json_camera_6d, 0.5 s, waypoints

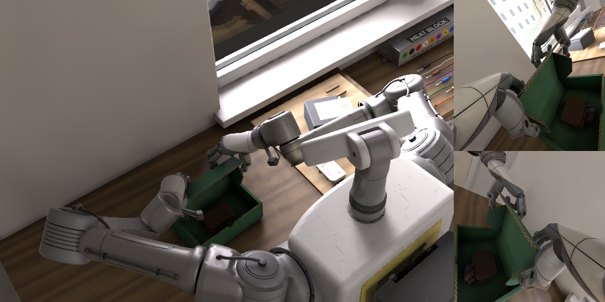R 2 50 1872, -18 61 77, -97 -24 -5, 57, tips 12 13 134, 26 86 135, 7 86 135, -11 44 72. L -120 136 1815, 9 42 90, -1 91 -42, 57, tips 12 -13 134, 26 -87 135, 7 -86 135, -11 -43 71. Base. Camera 2383, -8 -65 -75
{"right": {"position": [0.002, 0.050, 1.872], "rotation": [-0.153, 0.756, -0.636, -0.971, -0.235, -0.045], "gripper": 0.057, "thumb": [0.012, 0.013, 0.134], "index": [0.026, 0.086, 0.135], "middle": [0.007, 0.086, 0.135], "ring": [-0.011, 0.044, 0.072]}, "left": {"position": [-0.120, 0.136, 1.815], "rotation": [0.996, -0.028, -0.087, -0.011, 0.906, -0.423], "gripper": 0.057, "thumb": [0.012, -0.013, 0.134], "index": [0.026, -0.087, 0.135], "middle": [0.007, -0.086, 0.135], "ring": [-0.011, -0.043, 0.071]}, "base": [0.000, 0.000, 0.000]}

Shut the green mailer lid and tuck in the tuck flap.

{"right": {"position": [0.028, 0.091, 1.876], "rotation": [0.104, 0.748, -0.655, -0.956, -0.105, -0.272], "gripper": 0.042, "thumb": [0.013, 0.018, 0.134], "index": [0.026, 0.087, 0.135], "middle": [0.007, 0.086, 0.135], "ring": [-0.011, 0.044, 0.072]}, "left": {"position": [-0.094, 0.176, 1.818], "rotation": [0.952, 0.165, -0.256, -0.239, 0.925, -0.294], "gripper": 0.041, "thumb": [0.013, -0.023, 0.134], "index": [0.025, -0.084, 0.136], "middle": [0.007, -0.083, 0.135], "ring": [-0.011, -0.043, 0.069]}, "base": [0.000, 0.000, 0.000]}
